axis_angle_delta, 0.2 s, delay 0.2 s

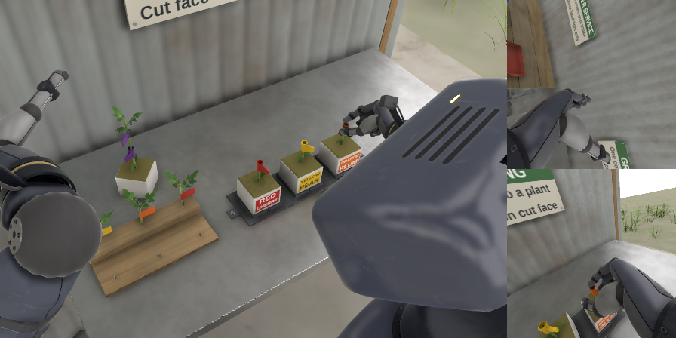R 542 -401 148, 66 39 -64, 57 -82 9, 11, tips 15 28 124, 16 66 126, 6 44 74, -10 41 66, -22 40 58. L 511 203 508, 83 -55 11, -55 -75 38, 96, tips 15 12 123, 21 -106 124, 4 -106 125, -13 -107 122, -28 -104 102. Camera 1 228 858, 56 -39 -73, -55 -83 2

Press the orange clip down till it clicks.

right position: -0.1 0.1 -0.5; thumb: 0.1 0.0 0.0; index: 0.0 0.0 0.0; middle: 0.0 0.0 0.0; ring: 0.0 -0.1 0.0; little: 0.0 0.0 0.1
left position: 0.0 0.0 0.0
